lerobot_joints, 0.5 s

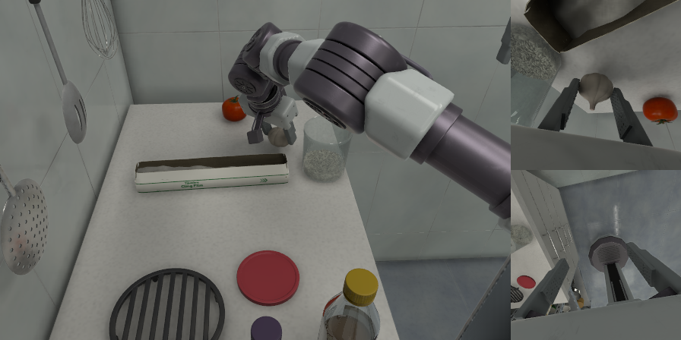R joints 151 -15 -146 72 -21 75 -164, 510 54 275, 0 0 -100, 0 -100 0, 104. L joints -61 134 25 59 -26 47 84, 646 467 42, 33 -30 -90, 67 74 0, 54. Torso joints 562. Camera -95 617 594, 75 -10 -65, -13 -99 0
{"right_j1.pos": 151.0, "right_j2.pos": -14.5, "right_j3.pos": -145.8, "right_j4.pos": 72.1, "right_j5.pos": -21.2, "right_j6.pos": 75.1, "right_j7.pos": -164.1, "right_grip.pos": 100, "left_j1.pos": -60.8, "left_j2.pos": 134.2, "left_j3.pos": 25.0, "left_j4.pos": 59.3, "left_j5.pos": -26.5, "left_j6.pos": 46.9, "left_j7.pos": 83.5, "left_grip.pos": 52, "t1.pos": 562.3}

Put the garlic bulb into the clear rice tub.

{"right_j1.pos": 151.0, "right_j2.pos": -14.5, "right_j3.pos": -145.8, "right_j4.pos": 72.1, "right_j5.pos": -21.2, "right_j6.pos": 75.1, "right_j7.pos": -164.1, "right_grip.pos": 100, "left_j1.pos": -48.9, "left_j2.pos": 139.3, "left_j3.pos": 19.4, "left_j4.pos": 61.6, "left_j5.pos": -35.0, "left_j6.pos": 52.5, "left_j7.pos": 83.4, "left_grip.pos": 48, "t1.pos": 562.3}
